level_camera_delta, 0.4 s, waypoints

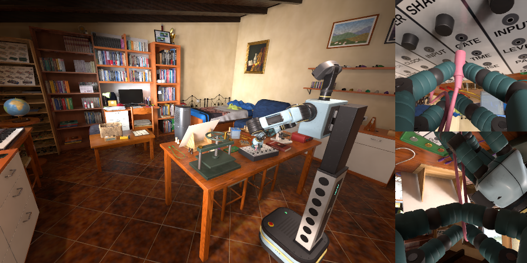R 596 460 1346, -85 51 17, -20 0 -98, 0, tips 19 -4 109, 19 5 109, -19 9 131, -19 -5 129. L 551 590 1367, 13 75 65, -99 6 14, 4, tips 18 8 130, 19 -12 131, -19 -9 134, -19 -2 128. Base. Camera 1457, 1 33 95, 100 -4 0

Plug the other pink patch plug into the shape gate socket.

R501506499500500501500t500514487i500480479m500494497r500503499 L498514500499499500496t500474484i500539471m500545463r500469473 B500500500
